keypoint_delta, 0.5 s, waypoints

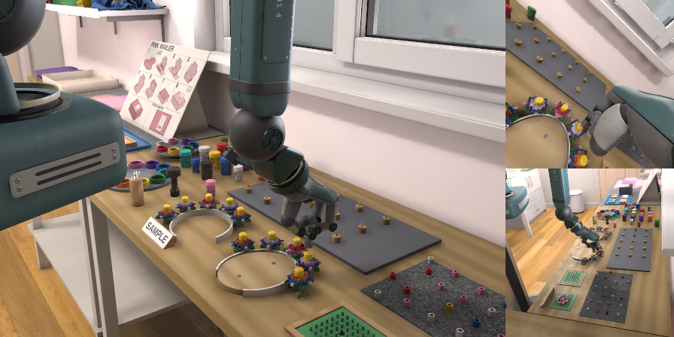R 88 396 749, -3 100 4, 86 0 51, 0, tips 22 44 81, 17 48 125, 6 44 75. Camera 1207, 0 34 94, 100 1 0

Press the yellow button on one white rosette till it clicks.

R501516501t500500500i500501500m500500500
